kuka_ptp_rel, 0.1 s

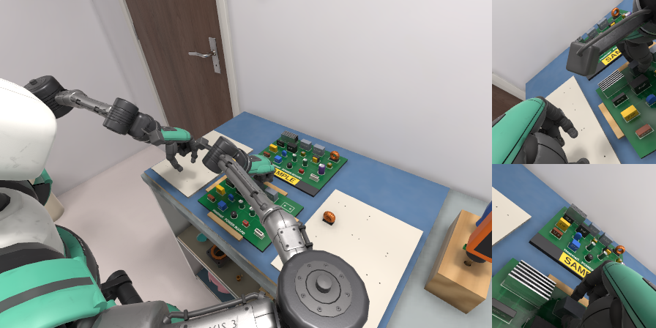R joints 101 40 -88 113 47 -80 78, 566 -63 44, 4 0 -100, 100 -1 4, 5, tips 15 34 124, 16 64 125, 7 45 63, -10 43 56, -22 41 51. L joints 119 53 -92 136 66 -86 84, 456 103 116, -1 0 -100, -100 -1 1, 17, tips 15 -25 124, 15 -70 125, 7 -43 74, -10 -40 66, -21 -39 60. Torso joints 135. Base. Camera 216 -425 551, 51 57 -64, 69 -72 -10

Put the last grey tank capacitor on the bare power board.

R: PTP_REL {A1 0.14, A2 0.15, A3 0.17, A4 0.06, A5 0.25, A6 -0.09, A7 -0.20}
R: GRIP(6.9)
R: SET_thumb({thumb_x 0.0, thumb_y -1.6, thumb_z -0.1})
L: GRIP(16.8)
